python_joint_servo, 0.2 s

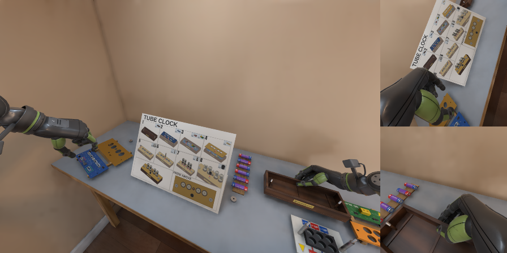R joints 65 65 -74 75 118 -42 7, 566 -344 847, -3 64 -76, 100 -4 -8, 2, tips 15 37 124, 20 55 125, 4 54 124, -12 53 122, -27 52 109. L joints 91 99 -65 114 107 -76 -34, 365 427 1042, 18 19 -97, -69 72 1, 25, tips 15 -19 124, 15 -75 125, 6 -43 74, -10 -40 66, -21 -39 59. Torso joints 347. Base. Camera 109 19 1339, 84 18 -52, 21 -98 0
right.servo_j([1.126, 1.141, -1.287, 1.303, 2.064, -0.735, 0.126])
right.gripper.move(0.002)
right.move_thumb(0.015, 0.037, 0.124)
right.move_index(0.020, 0.055, 0.125)
right.move_middle(0.004, 0.054, 0.124)
right.move_ring(-0.012, 0.053, 0.122)
right.move_little(-0.027, 0.052, 0.109)
left.servo_j([1.595, 1.731, -1.133, 1.990, 1.873, -1.321, -0.586])
left.gripper.move(0.025)
left.move_thumb(0.015, -0.019, 0.124)
left.move_index(0.015, -0.075, 0.125)
left.move_middle(0.006, -0.043, 0.074)
left.move_ring(-0.010, -0.040, 0.066)
left.move_little(-0.021, -0.039, 0.059)
torso.move(0.347)
base.move(0.000, 0.000, 0.000)

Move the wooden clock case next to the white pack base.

right.servo_j([1.122, 1.139, -1.286, 1.299, 2.066, -0.736, 0.123])
right.gripper.move(0.000)
right.move_thumb(0.019, 0.065, 0.111)
right.move_index(0.020, 0.040, 0.118)
right.move_middle(0.004, 0.048, 0.121)
right.move_ring(-0.012, 0.048, 0.120)
left.move_thumb(0.015, -0.018, 0.124)
left.move_middle(0.006, -0.043, 0.075)
left.move_ring(-0.009, -0.040, 0.066)
left.move_little(-0.021, -0.039, 0.060)
